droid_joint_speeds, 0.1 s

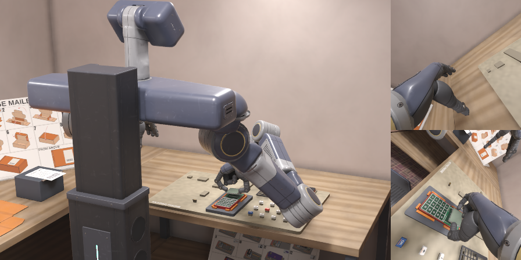R joints 42 47 -66 97 71 -87 -49, 438 -84 41, 6 -4 -100, 1 100 -4, 23, tips 17 21 106, 17 73 108, 6 44 65, -10 42 58, -22 41 53. L joints 7 25 8 128 9 -101 -9, 467 251 161, 26 0 -97, -97 0 -26, 96, tips 15 12 123, 21 -106 124, 4 -106 125, -13 -107 122, -28 -104 102. Torso joints 519. Base. Camera -1191 -782 760, 86 44 -28, 45 -89 -2

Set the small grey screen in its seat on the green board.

[0.02, -0.05, -0.03, -0.02, -0.04, 0.03, -0.05, 0.92, 0.000, 0.000, 0.000, 0.000, 0.000, 0.000, 0.000, 0.000, 0.000, 0.000, 0.000, 0.000, 0.000, 0.000, 0.000, 0.00, 0.00, 0.00, 0.00, 0.00, 0.00, 0.00, 0.00, 0.000, 0.000, 0.000, 0.000, 0.000, 0.000, 0.000, 0.000, 0.000, 0.000, 0.000, 0.000, 0.000, 0.000, 0.000, 0.000, 0.000, 0.000, 0.00]
